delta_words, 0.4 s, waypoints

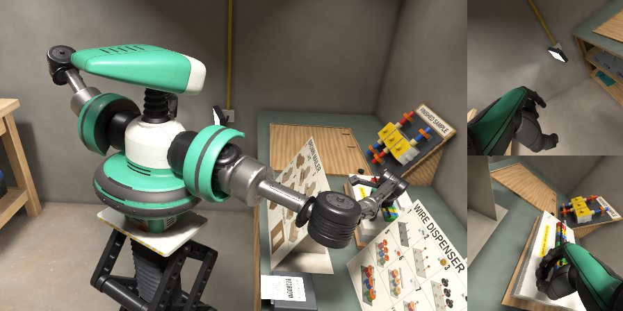R 480 715 895, 2 100 0, 33 -1 95, 20, tips 15 30 124, 23 65 125, 6 63 124, -10 43 56, -22 42 51. L -235 576 1332, 1 100 0, 2 0 -100, 38, tips 15 -10 124, 16 -83 126, 7 -44 74, -10 -41 66, -21 -39 59. Base. Camera 826, 1 49 87, 100 -3 0

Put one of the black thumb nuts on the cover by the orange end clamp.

R down 6 close 15t501508498i499494498m500499500r500500500l500500500 L right 0 open 1t499500500i500499500m500500500r500500500l501500500 B500500500
